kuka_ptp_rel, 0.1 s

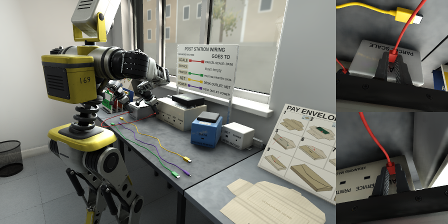R joints 75 -9 -108 50 -122 69 -84, 570 30 817, 45 -18 -88, 40 92 1, 15. L joints 85 50 -119 103 -127 37 -129, 491 204 818, 43 -19 -88, 40 92 0, 15. Torso joints 430. Base. Camera -534 -700 1248, 82 47 -31, 50 -86 2

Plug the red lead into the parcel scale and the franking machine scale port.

R: GRIP(32.6)
L: PTP_REL {A1 -0.10, A2 0.03, A3 0.05, A4 0.06, A5 -0.23, A6 -0.07, A7 0.14}
L: GRIP(32.6)
